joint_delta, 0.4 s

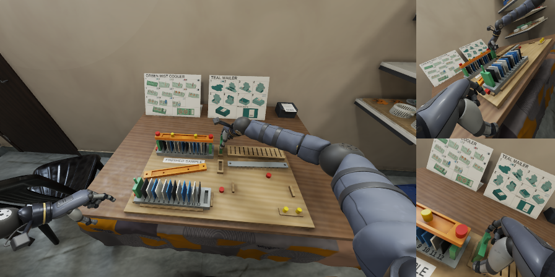R joints 70 37 -81 76 49 -50 70, 700 -190 899, 7 28 -96, 97 -25 0, 46, tips 15 5 125, 15 88 125, 6 44 74, -10 40 66, -21 39 59. L joints 3 78 -29 101 138 -38 -66, 436 315 882, 2 -43 -90, -69 65 -32, 47, tips 15 -4 124, 15 -88 126, 6 -43 74, -10 -40 66, -22 -39 59. Torso joints 717. Base. Head -10 41. Camera 133 -15 1437, 74 -13 -66, -18 -98 0

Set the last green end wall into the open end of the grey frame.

R501498501496502501497473t500511500i500488500m500500500r500500500l500500500 L500500500500500500500501t500500500i500499500m500500499r500500500l500500500 B500500500
